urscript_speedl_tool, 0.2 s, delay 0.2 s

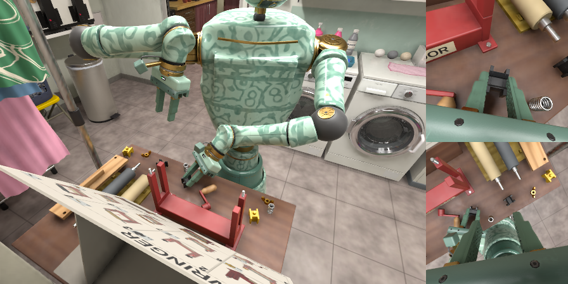R -137 346 551, -24 97 -9, -72 -11 69, 46. L -80 591 504, -65 70 -29, -41 0 91, 26. Base. Camera 619, 1 64 77, 100 -1 0

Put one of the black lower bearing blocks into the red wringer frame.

speedl(in_tool([0.000, 0.000, 0.000, 0.00, 0.00, 0.00]), a=5) # right
rq_move(148) # right
speedl(in_tool([0.125, -0.165, -0.167, 0.43, -0.07, -0.42]), a=5) # left
rq_move(218) # left
set_base([0.000, 0.000, 0.00])
